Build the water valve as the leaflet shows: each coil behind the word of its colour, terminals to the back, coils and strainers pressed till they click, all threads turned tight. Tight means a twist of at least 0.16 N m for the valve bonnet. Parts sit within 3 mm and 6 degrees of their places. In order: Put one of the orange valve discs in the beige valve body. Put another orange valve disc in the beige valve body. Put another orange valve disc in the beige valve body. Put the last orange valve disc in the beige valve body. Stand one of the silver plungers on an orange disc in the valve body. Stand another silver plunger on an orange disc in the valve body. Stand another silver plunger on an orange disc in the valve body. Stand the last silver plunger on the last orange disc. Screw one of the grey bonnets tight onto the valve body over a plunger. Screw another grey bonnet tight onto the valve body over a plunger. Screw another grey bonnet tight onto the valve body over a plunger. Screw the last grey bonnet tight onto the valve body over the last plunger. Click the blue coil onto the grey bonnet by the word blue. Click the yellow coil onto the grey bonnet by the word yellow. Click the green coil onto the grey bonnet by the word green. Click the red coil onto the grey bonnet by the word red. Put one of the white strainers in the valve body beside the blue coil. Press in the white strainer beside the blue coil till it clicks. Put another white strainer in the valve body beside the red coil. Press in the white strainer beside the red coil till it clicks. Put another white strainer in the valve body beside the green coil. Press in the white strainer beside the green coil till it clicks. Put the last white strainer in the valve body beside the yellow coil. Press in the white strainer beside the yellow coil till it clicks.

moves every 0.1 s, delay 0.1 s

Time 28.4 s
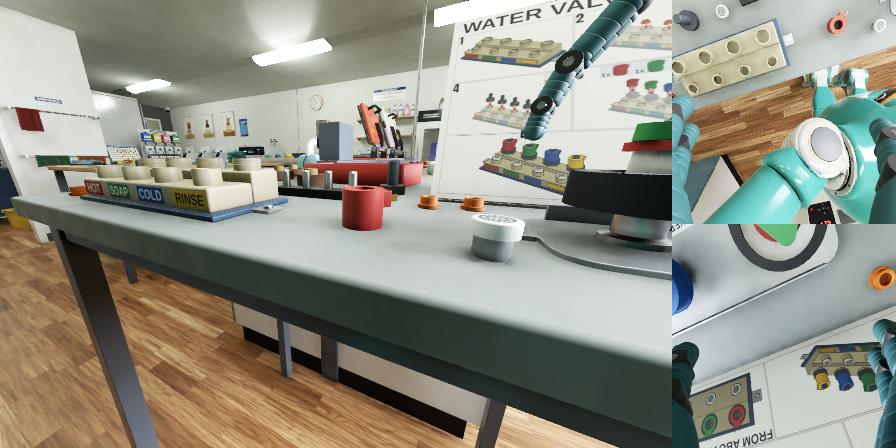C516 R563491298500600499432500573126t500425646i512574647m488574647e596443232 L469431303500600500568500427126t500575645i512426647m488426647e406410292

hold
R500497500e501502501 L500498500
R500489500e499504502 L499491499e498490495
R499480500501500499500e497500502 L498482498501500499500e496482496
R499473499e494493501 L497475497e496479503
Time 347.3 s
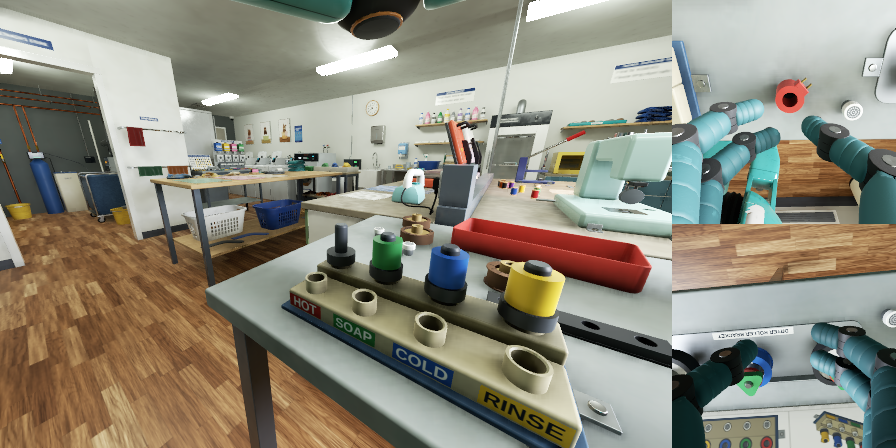C516 R610511215500600500422500562040t500471646i512528647m488528646e594439144 L569514265501600500578500438020t500521645i512478646m488490646e506461307

Lt500496500i500504500m500504500
Lt500495500i500504500m500505500
Lt500495500i500504500
Lt500496500i500504500m500502500
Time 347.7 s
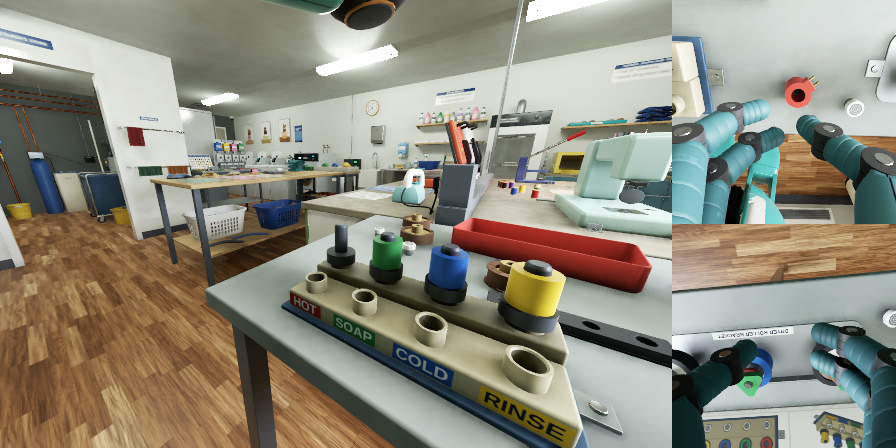C516 R610511215500600500422500562040t500471646i512528647m488528646e594439144 L567512266500600500579500439012t500517645i512482646m488494646e505459308

Lt500495500i500504500
L500500500t500495500i500504500
Lt500495500i500504500
L500501500t500504500i500498500m500489500
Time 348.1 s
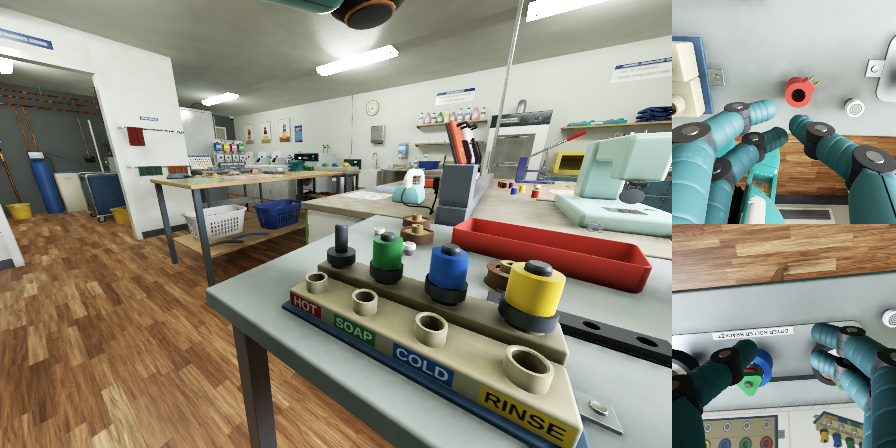C516 R610511215500600500422500562040t500471646i512528647m488528646e594439144 L567512266500600500579500439003t500512645i512487646m488496646e505459308

L501505498500503500500t500514500i500489500m500481500
L502511496499506500500t500522500i500480500m500474500
L503518494499509499500t500519500i500482500m500479500
L504523492500511499500
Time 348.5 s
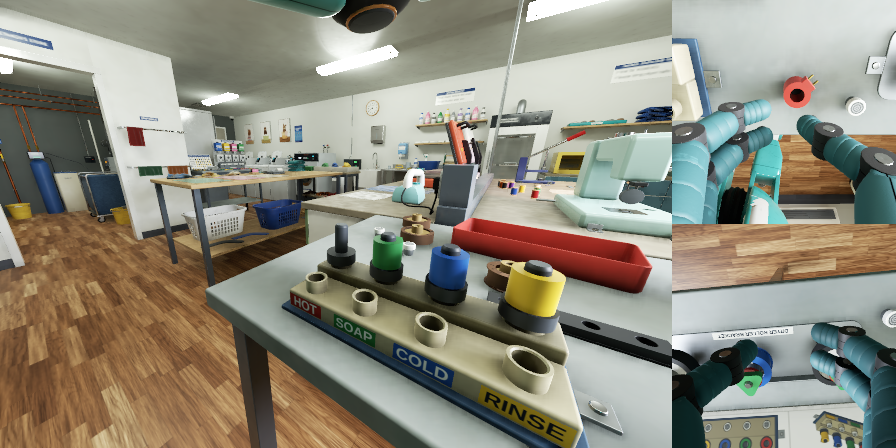C516 R610511215500600500422500562040t500471646i512528647m488528646e594439144 L568514266500600500577500436025t500522646i512479646m488480647e506461308

L504525491500511500500
L504522492500511500500
L503516494500510500500
L502510497500507500500
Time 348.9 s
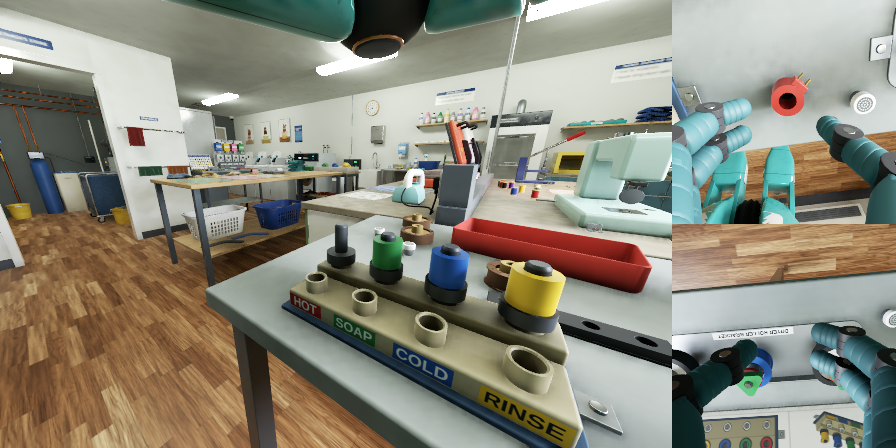C516 R610511215500600500422500562040t500471646i512528647m488528646e594439144 L569523262500600499567500425049t500534645i512468646m488468646e508466306

L501505499500504500500
hold
hold
L500505500
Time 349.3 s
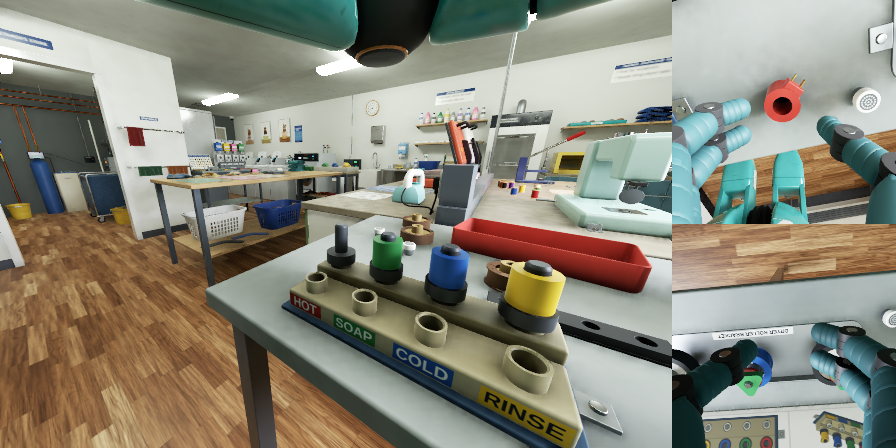C516 R610511215500600500422500562040t500471646i512528647m488528646e594439144 L570527261500600500559500419049t500534645i512467646m488467646e509468305

L500512500
L500517499
L500518499
L500516500
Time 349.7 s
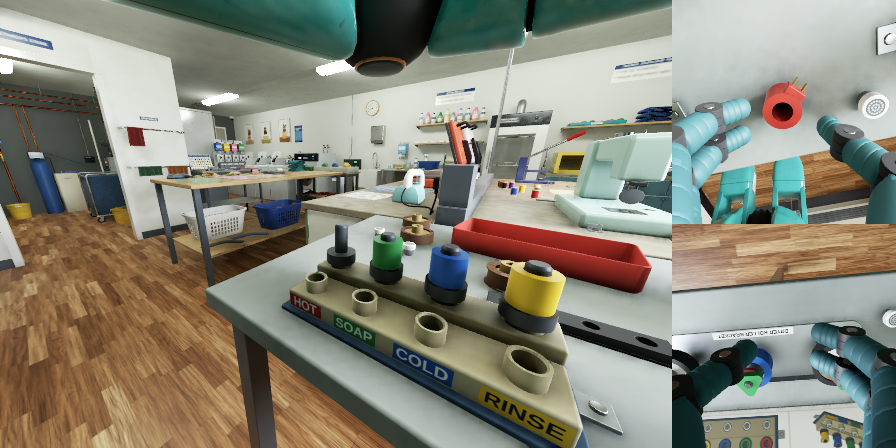C516 R610511215500600500422500562040t500471646i512528647m488528646e594439144 L570531261500600500559500420049t500534645i512467646m488467646e509471305

L500513500t500496500i500504500m500504500
L500509500t500497500i500502500m500502500
L500506500t500494499i500504500m500505500
Lt500499500i500501500m500501500
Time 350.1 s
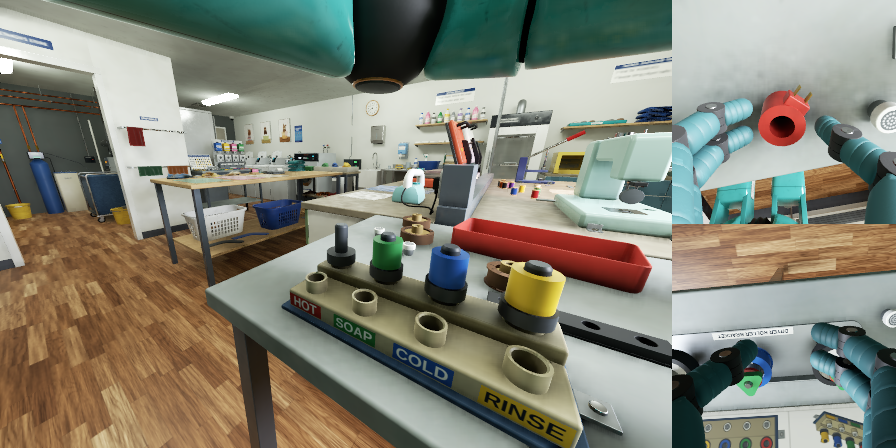C516 R610511215500600500422500562040t500471646i512528647m488528646e594439144 L570537261500600500559500420045t500532646i512469646m488469646e509474305

Lt500496500i500503500m500503500
Lt500501500i500500501m500500501
Li500501500m500501500
Lt500496500i500504500m500504500
Li500505500m500506500
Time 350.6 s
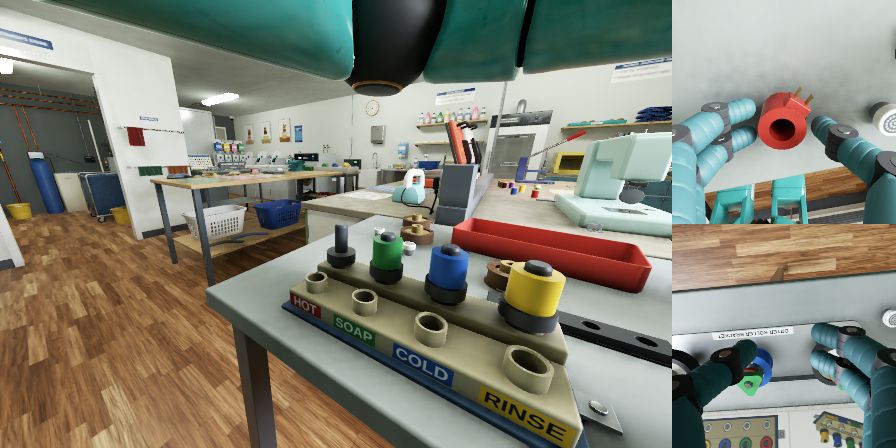C516 R610511215500600500422500562040t500471646i512528647m488528646e594439144 L570538261500600500559500420041t500530645i512471647m488471647e509474305

Li500505500
Lt500496500i500505500m500505500
Lt500496500i500505500m500506500
Lt500496500i500505500m500506500
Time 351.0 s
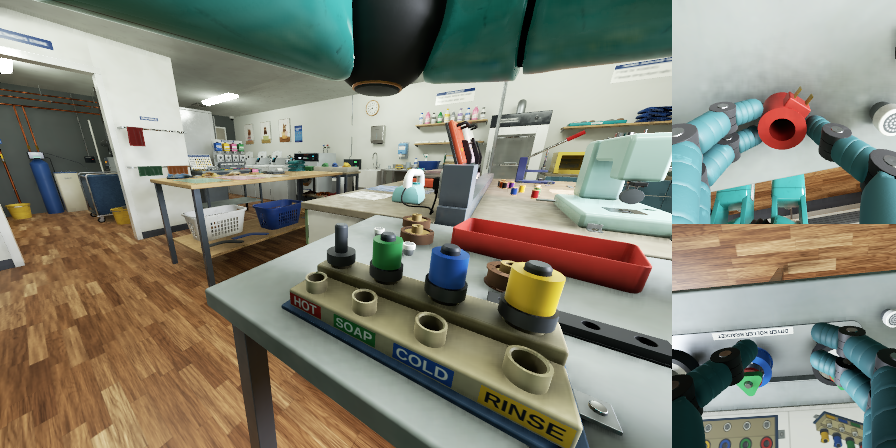C516 R610511215500600500422500562040t500471646i512528647m488528646e594439144 L570538261500600500559500420029t500524645i512477647m488478647e509474305

Lt500500501i500501500m500501500
Lt500496499i500503499m500502499
Lt500493497i500505498m500504498
Lt500490497i500507498m500507498
hold
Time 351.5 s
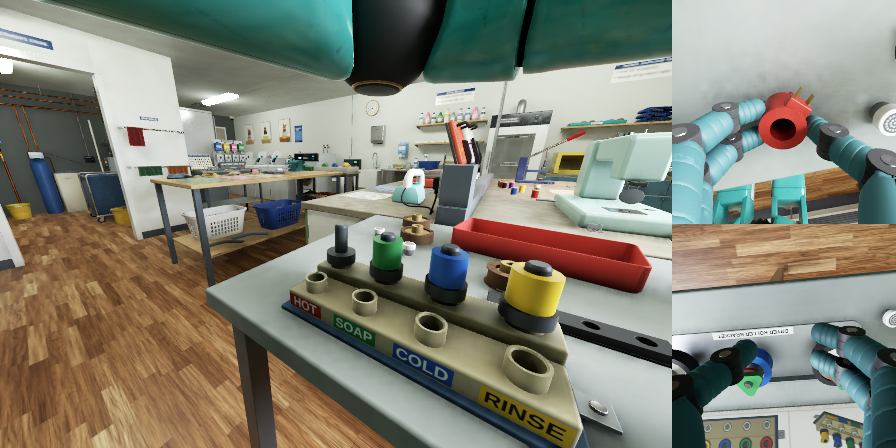C516 R610511215500600500422500562040t500471646i512528647m488528646e594439144 L570538261500600500559500420027t500523646i512478647m488479647e509474305

L500495500i500507498m500507498
L500489500500499500500
L500480500500497500500
L500470500500495500500
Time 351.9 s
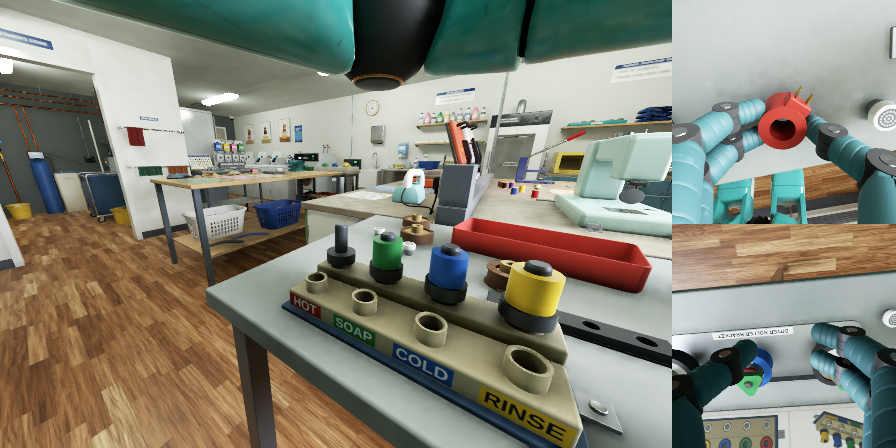C516 R610511215500600500422500562040t500471646i512528647m488528646e594439144 L570536261500600500560500420026t500522645i512478647m488480647e509473305

L500459501500492500500
L498452503500490500500
L489451510500489500500
L479455519500489500500
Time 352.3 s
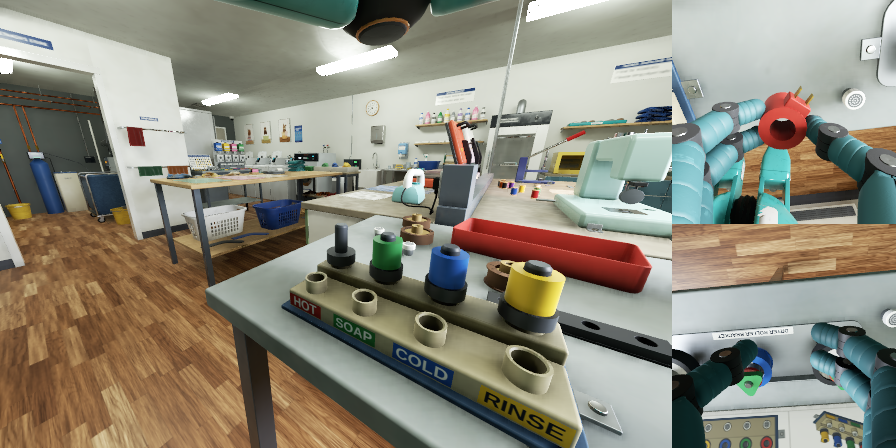C516 R610510215500600500422500562040t500471646i512528647m488528646e594439144 L570519262500600500569500427026t500522645i512478647m488480647e508464305

L468468529500490501500
L460484536500490501500
L456495539500489501500
L455499540500489501500
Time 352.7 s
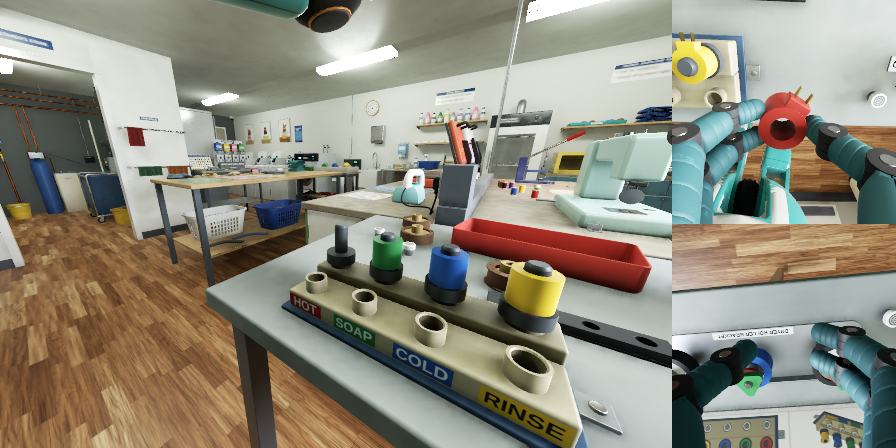C516 R610511215500600500422500562040t500471646i512528647m488528646e594439144 L557505273500600500579500439026t500522645i512478647m488480647e496456317

L456500540500489500500
L456500539500489500500
L456500539500489501500
L456500540500490501500
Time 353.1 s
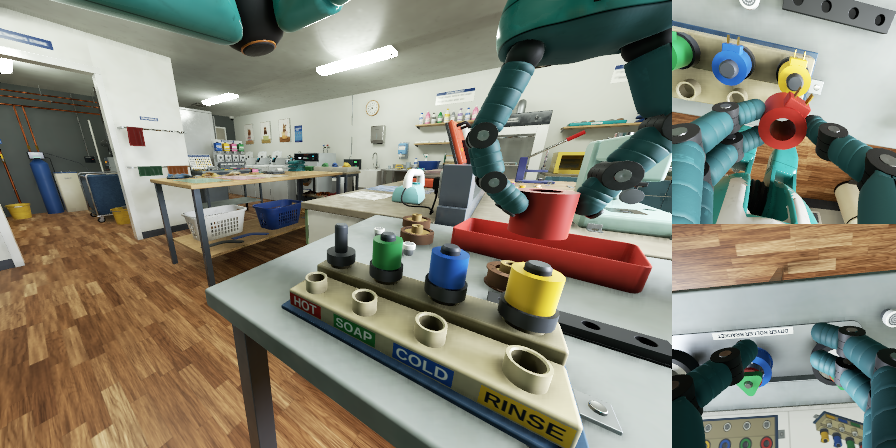C516 R610511215500600500422500562040t500471646i512528647m488528646e594439144 L538505291501600500589499453026t500522645i512478647m488480647e474456330

L456500540500490501500
L456500539500489501500
L457500538501489501500e445495502
L460501536501490501500e449495498
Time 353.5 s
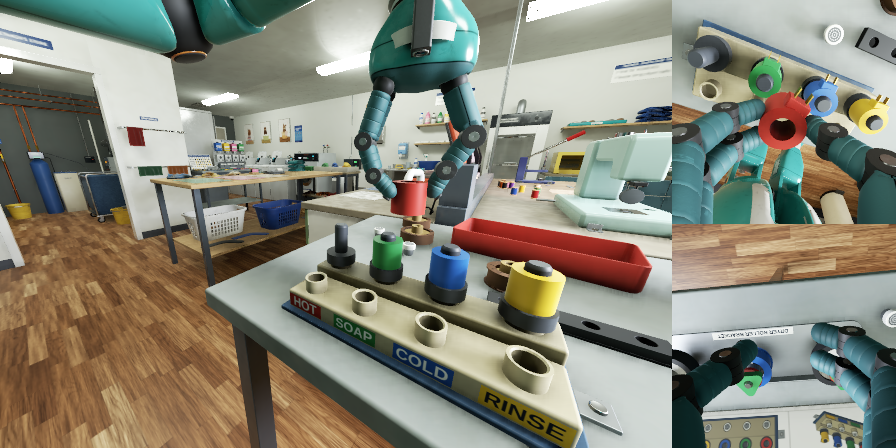C516 R610511215500600500422500562040t500471646i512528647m488528646e594439144 L516505310500600500596499471026t500522645i512478647m488480647e449456336

L467502530500490500500e458496495
L475504524500489500500
L484506515500491501500
L491507509500493501500
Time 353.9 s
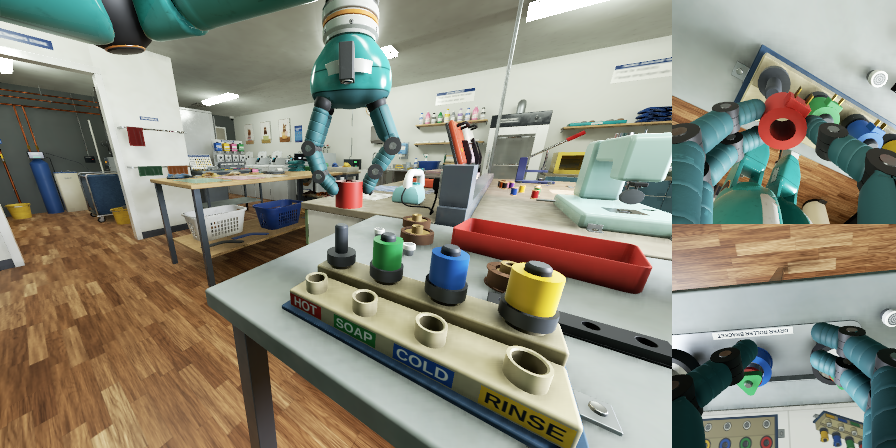C516 R610511215500600500422500562040t500471646i512528647m488528646e594439144 L503507322500600500599500486026t500522645i512478647m488480647e430455334

L497504504
L499501501
hold
hold
L500504498t500488496i500509497m500509497
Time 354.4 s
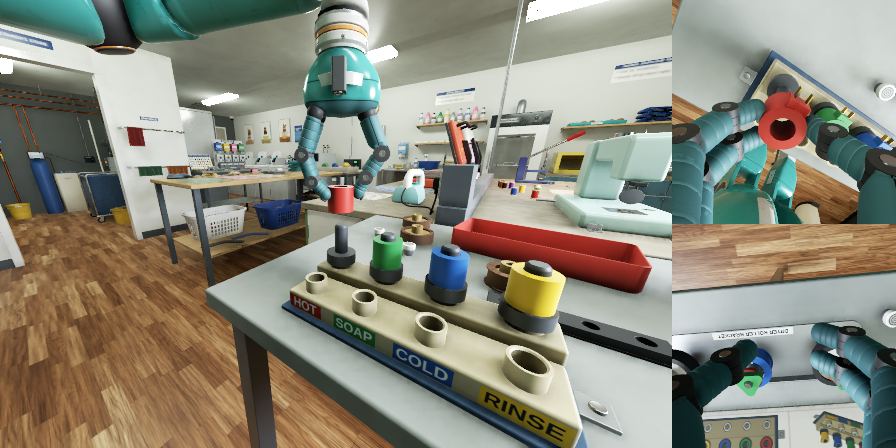C516 R610511215500600500422500562040t500471646i512528647m488528646e594439144 L501508324500600500600500490026t500522645i512478647m488480647e427455334

L500507497t500480492i500516495m500515495
L500508498t500473487i500522492m500521492
L500507499
L500506500i500523491m500521491
